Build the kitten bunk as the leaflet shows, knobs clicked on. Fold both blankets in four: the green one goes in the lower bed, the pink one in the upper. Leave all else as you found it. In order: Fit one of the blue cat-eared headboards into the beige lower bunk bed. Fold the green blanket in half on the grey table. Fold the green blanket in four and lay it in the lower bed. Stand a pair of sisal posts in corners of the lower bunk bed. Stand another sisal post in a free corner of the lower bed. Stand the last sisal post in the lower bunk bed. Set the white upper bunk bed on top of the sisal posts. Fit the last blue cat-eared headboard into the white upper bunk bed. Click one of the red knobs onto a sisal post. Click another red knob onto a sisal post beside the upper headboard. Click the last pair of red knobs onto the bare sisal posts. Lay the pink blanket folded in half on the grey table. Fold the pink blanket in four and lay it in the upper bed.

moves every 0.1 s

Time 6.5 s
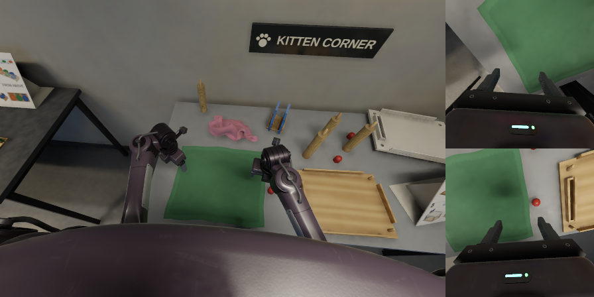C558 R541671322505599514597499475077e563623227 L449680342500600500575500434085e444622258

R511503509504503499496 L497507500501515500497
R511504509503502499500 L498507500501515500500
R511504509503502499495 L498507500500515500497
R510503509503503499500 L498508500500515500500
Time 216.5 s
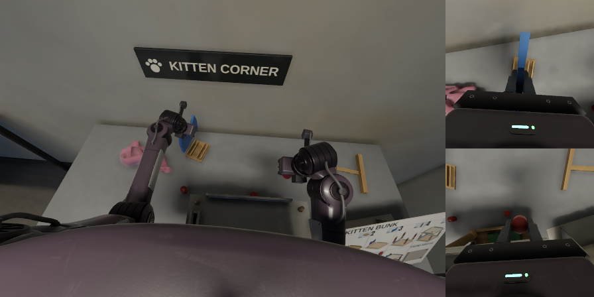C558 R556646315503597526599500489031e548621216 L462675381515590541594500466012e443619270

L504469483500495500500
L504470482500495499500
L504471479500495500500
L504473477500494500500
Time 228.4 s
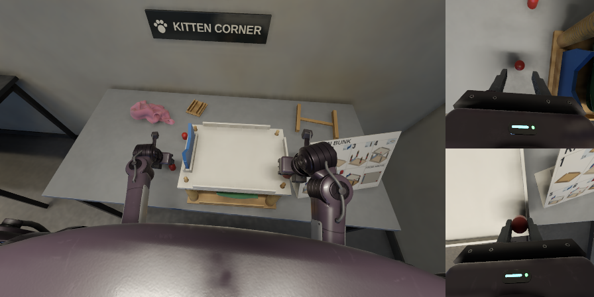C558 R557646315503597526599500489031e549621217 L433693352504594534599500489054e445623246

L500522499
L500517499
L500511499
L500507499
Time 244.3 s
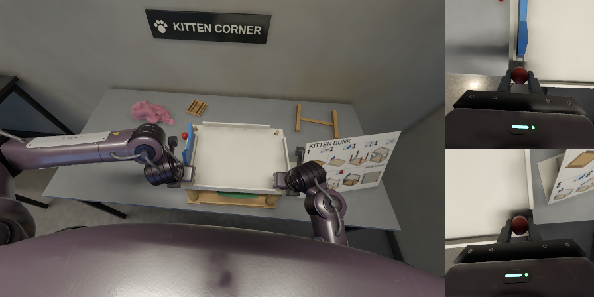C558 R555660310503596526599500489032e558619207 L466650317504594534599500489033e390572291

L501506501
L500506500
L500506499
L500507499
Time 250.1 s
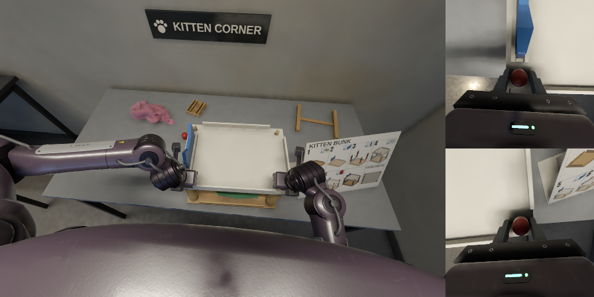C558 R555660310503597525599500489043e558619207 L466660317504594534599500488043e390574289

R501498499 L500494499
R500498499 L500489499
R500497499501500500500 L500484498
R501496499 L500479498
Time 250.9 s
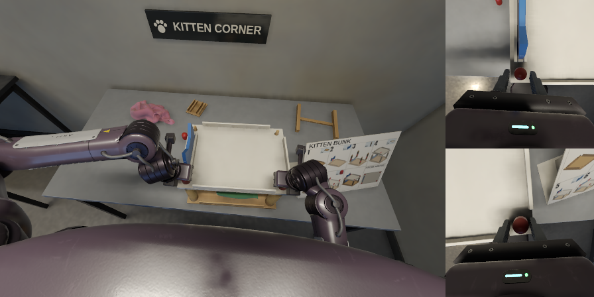C558 R555657310503596527599500489043e556619207 L464646317506594534599500484043e387569289

R500493499 L490494501500514501500
R501493499 L489497502500517500500
R501493499501500500500 L487498502500518500503
R501493499 L487498502500519500500
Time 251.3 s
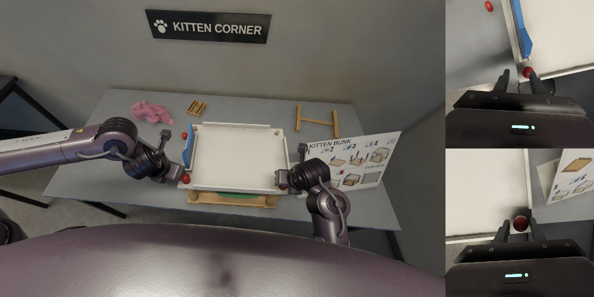C558 R555654310503596527599500489043e555619207 L459644318513594532592500460043e379563279

R501493499501500500500 L487498502500519500500
R501493500 L488498502500519500500
R501494500501500500500 L489498503500519500500
R501494501502500500500 L492499503500519500500
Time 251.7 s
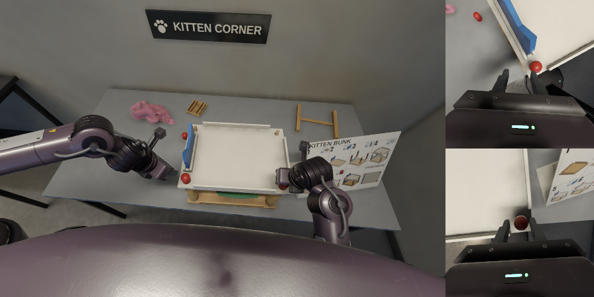C558 R555651310503596529599500489043e554619207 L453644320522594526576500435046e374558270

R500494501 L494500503500519500500
R500495501501500500500 L495501502500519501500
R500496502502499500500 L496501502500519501503
R500496502502499500500 L496501502500518501500
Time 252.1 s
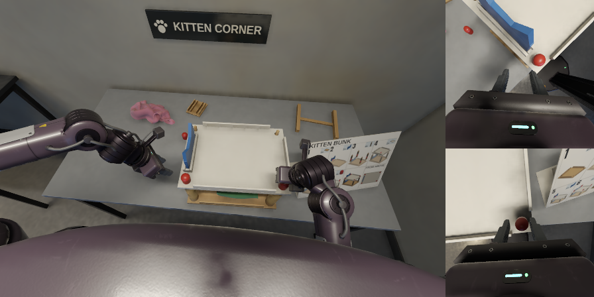C558 R555649311503595531600500490043e554619208 L451644321528594518554500416046e373557268

R500497502502499500503 L496501502500518501500
R500497503502499500500 L496500503500519501500
R500498503502499500500 L496500503500519500500
R500499504503499500500 L496501502500519500500e503499508
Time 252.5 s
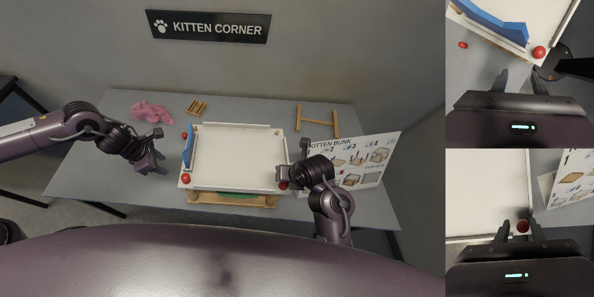C558 R554648313503594534600500491046e555619208 L449645323532594510528501404049e374557269

R499499504503499500500 L496501502500519501500
R499499504503499500500 L496500502500519501500
R499499504503499500500 L496501501500518501500
R499499504502499500500 L495501502500518501500
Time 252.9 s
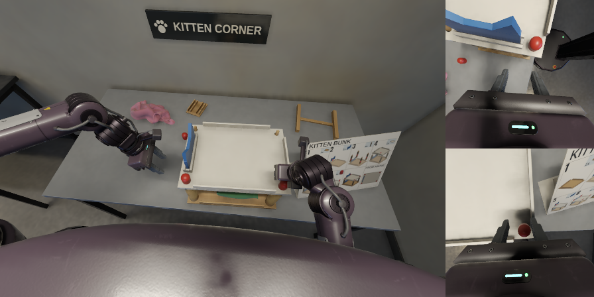C558 R554648315502592538600500493046e558619208 L446646324532595500499501400049e375557273

R499499504503499500503 L495500502500519501500
R499499505503499500500 L495500503500519501500
R499499504503499500500 L496501503500518501503
R499499504503498501500 L497501502500518501500
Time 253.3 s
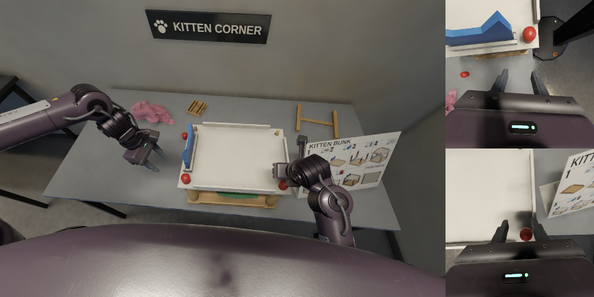C558 R553648318502591542600500495049e562619208 L444646326530595491470500405049e378559278

R499500504503498501500 L498501502501519501500
R499500504503499500500 L499502502501519501500
R499499504 L501502503501519501500
R500499504502499500500 L502502503501519501500e510496517
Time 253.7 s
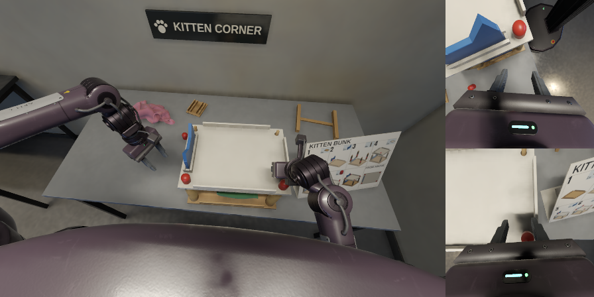C558 R552648320501589545600501496049e564619209 L443647327525595484444501417052e381560284

R499499505503498500503 L501502503501518501500e510492517
R499499505503498500500 L501501503502518501500e511490518
R499499504503499500500 L501501502501519501500e512489518
R499499503503499500500 L500502503501518501500e513489518
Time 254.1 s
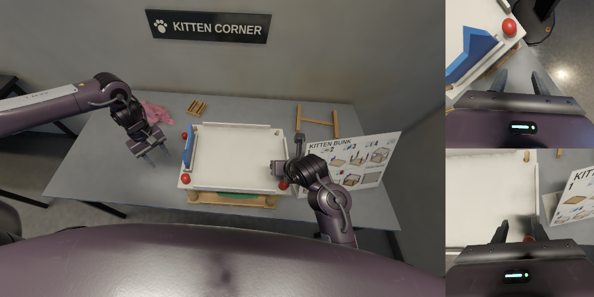C558 R551647323500587549600501499050e567619210 L443648329518596479422501437052e386555291

R499499504503499500500 L501502503501517501500e513488516
R499499504503499500500 L501501504501517501500
R499499503502499500500 L501501503501517501503e513492514
R499499503502499500500 L501502502501515501500
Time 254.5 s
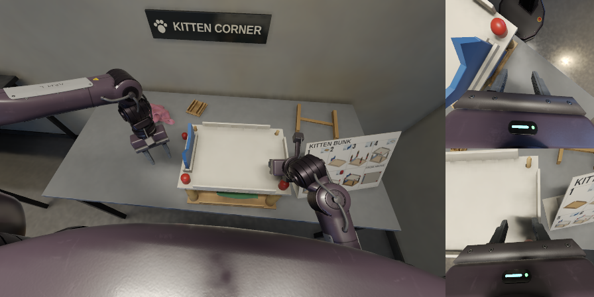C558 R550647325500585552600500500052e571619210 L443649331511596476408501460052e391551297

R499499503502499500500 L500501503501514500500
R499499503502499500503 L500501502501513500500
R499499502502499500500 L501501502501511501500
R500500501 L501500500501507501500
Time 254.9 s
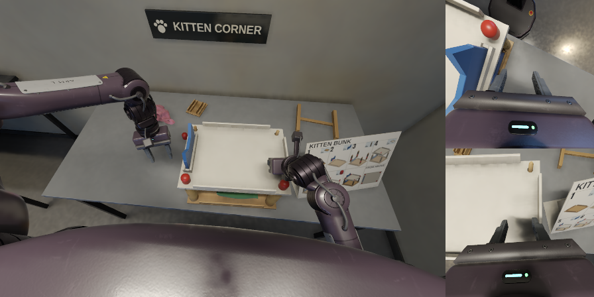C558 R550647326499584554600500502052e573618211 L443650333506597476402500479055e395550300

L501499499
hold
hold
hold
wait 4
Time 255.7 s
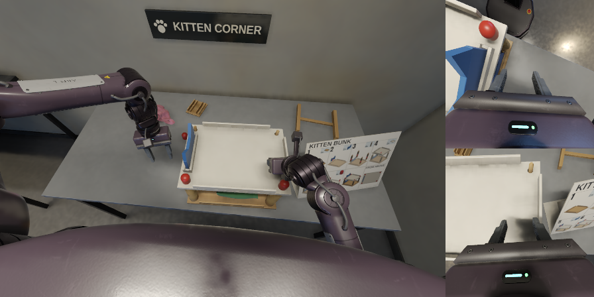C558 R550647327499584555600500502055e574618211 L443650333505597476402500481055e395550301

hold
R500499500501500500500 L501500500500504500500
R500499501 L501500501500507500500
R500500501501499500500 L501500501501507500500
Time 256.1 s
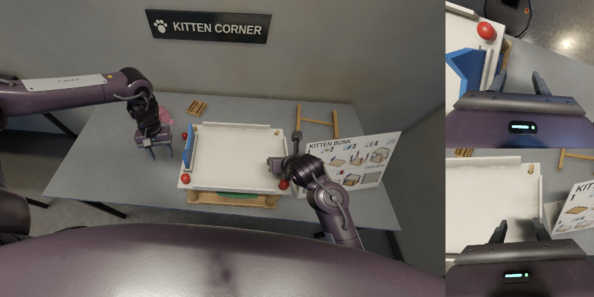C558 R550647327499583555600500502055e575618212 L443650333503597476401500488055e396550302

R500500500 L501500500501506501500
R500499499501500500500 L500500499500504501500
L500500499500502500500
hold
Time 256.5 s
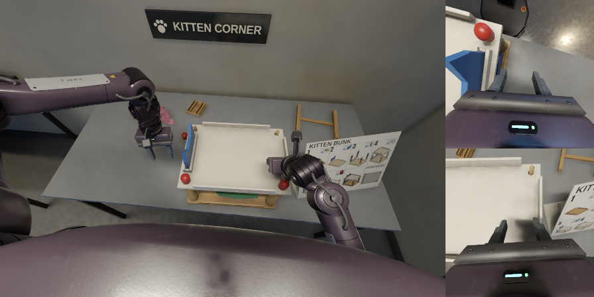C558 R549647328499583556600500503055e576618212 L443651334502597476400500493055e397550302

hold
L500499499
hold
Re500501504
Re509499507 Le503497503
Re518497512
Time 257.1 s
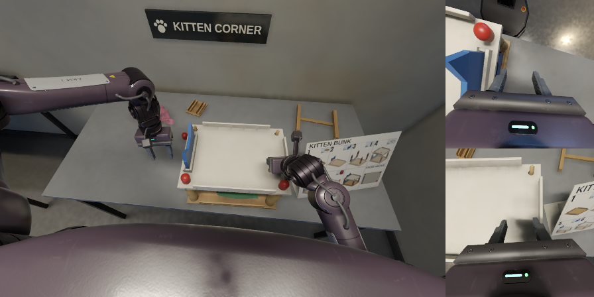C558 R549647328499583556600500503055e578617213 L443651334502597476400500493055e397549303

Re523495515
R501500500e524493517
Re524492518
Re525490519
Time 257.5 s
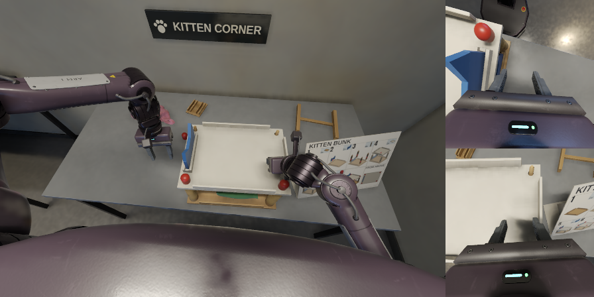C558 R549647328499583556600500503055e590614219 L443651334502597476400500493055e397549303

Re526488521
R500499498e526485523
Re526483524
R500500499e525481524
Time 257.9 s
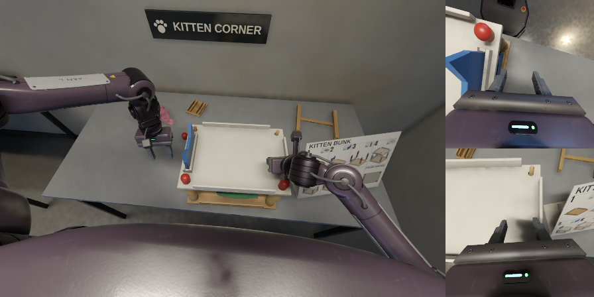C558 R549647328499583556600500503055e603606228 L443651334502597476400500493055e397549303

Re523479524
Re521477525
R500499499e520478524
Re516478524
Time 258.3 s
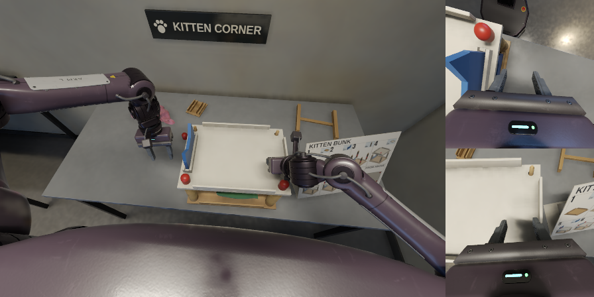C558 R549647328499583556600500502055e613596238 L443651333502597476400500493055e397549302

Re514478522
Re512477521
Re510478521
Re508479520
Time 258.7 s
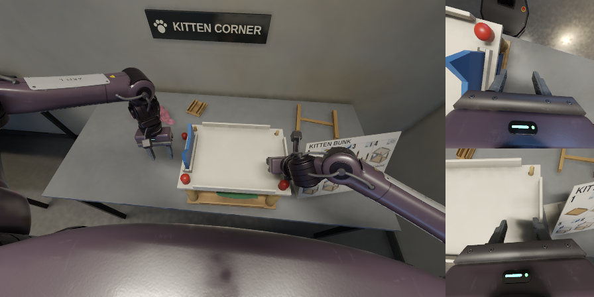C558 R549647328499583556600500502055e618585248 L443651333502597476400500493055e397549302

Re506479519
Re505479518
Re504479518
Re502480517
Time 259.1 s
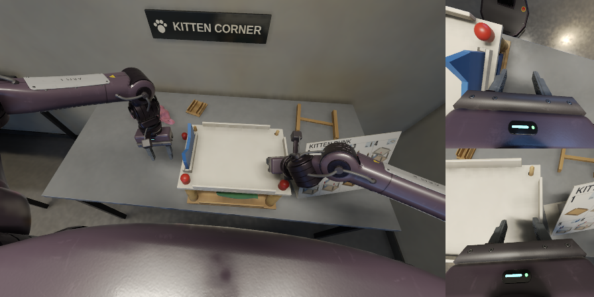C558 R549647328499583556600500502055e621576255 L443651333502597476400500493055e397549302

Re502480517
Re501484514
hold
hold
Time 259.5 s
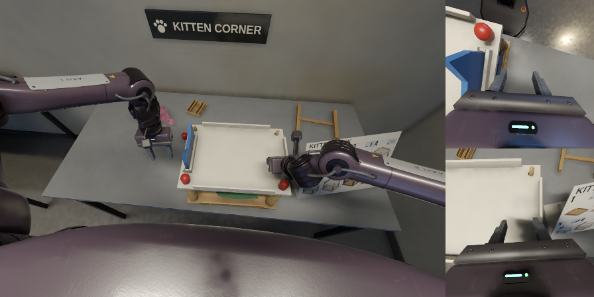C558 R549647328499583556600500502055e622569260 L443651333502597476400500493055e397549302

hold
hold
B501500500
B505501500
B512503500
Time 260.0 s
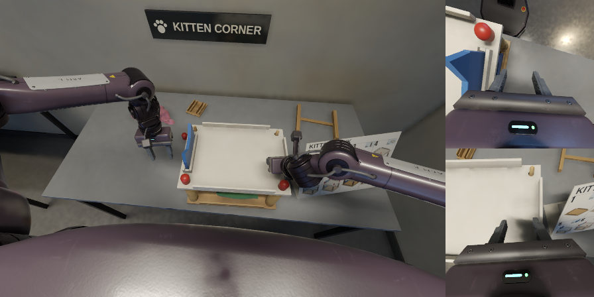C558 R549647328498583556600500503055e621569261 L443651334502597476400500493055e397549303

B519505500
B525506500
B531507500
B536508499
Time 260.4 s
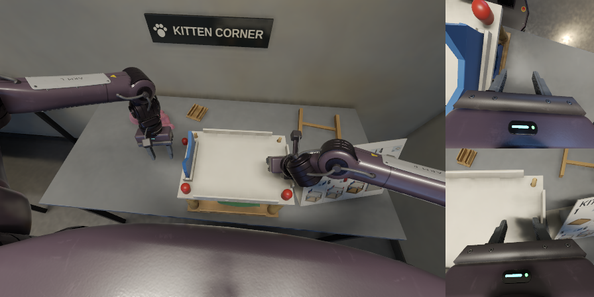C558 R549647328498583556600500503055e621569261 L443651334502597476400500493055e397549303

B540509499
B543510500
B545511500
B546511499
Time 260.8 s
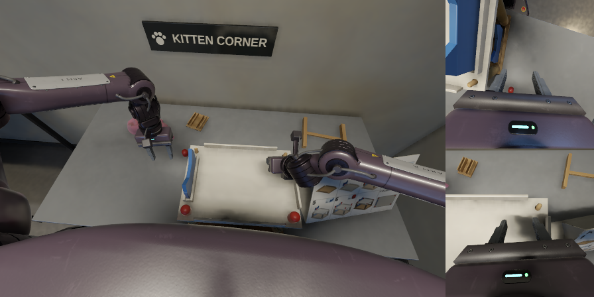C558 R549647328498583556600500503055e621569260 L443651334502597476400500493055e397549303

B547511499
B546511500
B544511500
B541510500
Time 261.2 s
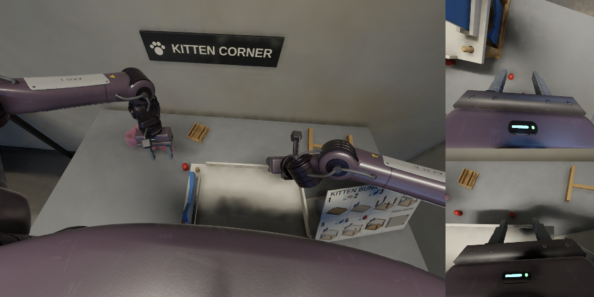C558 R549647327498583556600500503055e621569259 L443651333502597476400500493055e397549302

B538508499
B533507499
B528507500
B522506500
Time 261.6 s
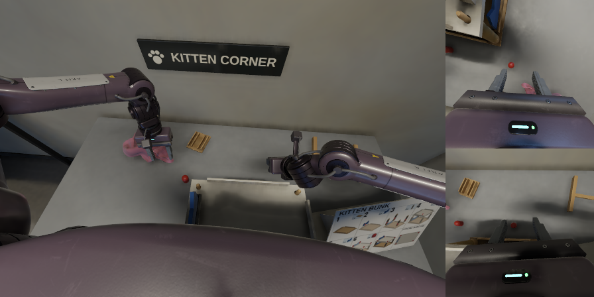C558 R549647327498583556600500502055e621569259 L443651333502597476400500493055e396549301

B515503500
B508502500
hold
hold
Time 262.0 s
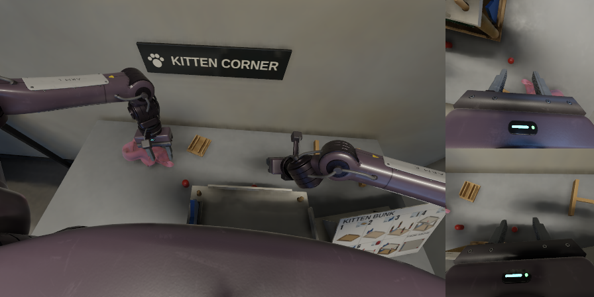C558 R549647327499583556600500502055e622569259 L443651333502597476400500493055e396549301

hold
hold
hold
hold
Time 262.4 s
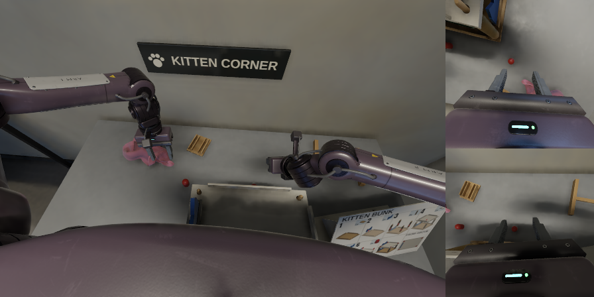C558 R549647328498583556600500503055e621569260 L443651334502597476400500493055e397549303

hold
hold
hold
R500499498500499500500 L500500498
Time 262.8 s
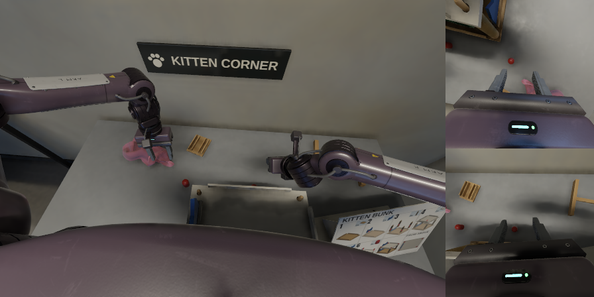C558 R549647327498583556600500503055e621569260 L443651333502597476400500493055e397549302

R499500499500498500500 L501501500
R499501501499496499500 L501502500
R499502501499494499500 L501503500
R498501500499492499500 L501505500
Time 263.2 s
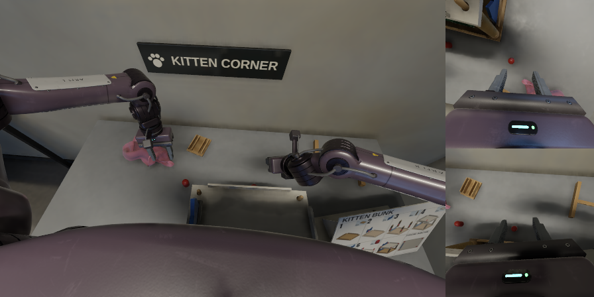C558 R549647328496583555600499509055e622569260 L443652334502597476400500493055e397549303

R498501500498491499500 L501506500
R498502500498489498500 L501508501
R498503501498488498500 L502509502
R497503501497487498500 L503509502
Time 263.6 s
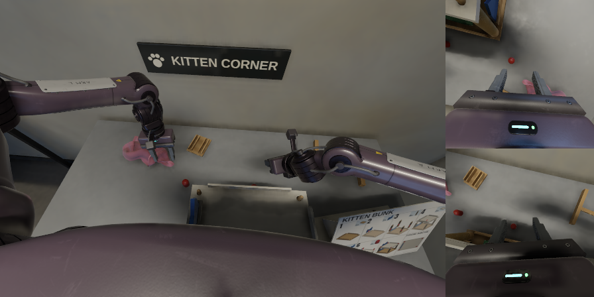C558 R548649329489585551597497525055e622568259 L444656335502597476400500493055e399551304

R497503501497485498500 L502509502
R497503501497484498500 L502510501
R497503501497484498500 L502511502
R496503501497484497500 L502511502
